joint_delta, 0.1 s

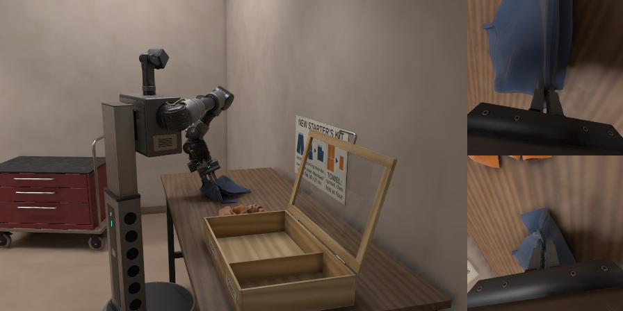R joints 104 -23 -144 139 -59 -34 172, 339 -130 99, 35 -12 -93, -88 30 -37, 5. L joints 92 -5 -128 127 -65 -41 110, 377 54 75, 35 -12 -93, -88 31 -37, 7. Torso joints 792. Base. Camera -738 -1957 717, 53 82 -22, 84 -55 -1

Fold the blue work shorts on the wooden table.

R493522504490512506470502 L498506504492507514482497 B500500500
